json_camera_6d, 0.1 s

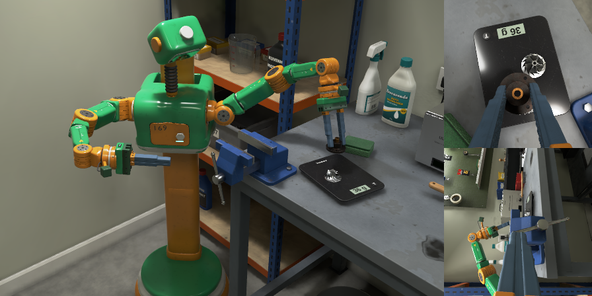R -154 37 1426, 100 7 5, -8 86 51, 0. L 347 -18 1557, 14 99 9, -93 16 -33, 31. Camera 1765, 1 -87 -50
{"right": {"position": [-0.154, 0.037, 1.426], "rotation": [0.007, 0.511, -0.859, -0.080, 0.857, 0.509], "gripper": 0.000}, "left": {"position": [0.347, -0.018, 1.557], "rotation": [0.338, 0.035, -0.941, -0.931, 0.161, -0.328], "gripper": 0.031}}

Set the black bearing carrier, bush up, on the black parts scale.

{"right": {"position": [-0.154, 0.037, 1.426], "rotation": [0.008, 0.510, -0.860, -0.080, 0.858, 0.508], "gripper": 0.000}, "left": {"position": [0.362, 0.006, 1.575], "rotation": [0.404, 0.024, -0.915, -0.897, 0.207, -0.390], "gripper": 0.023}}
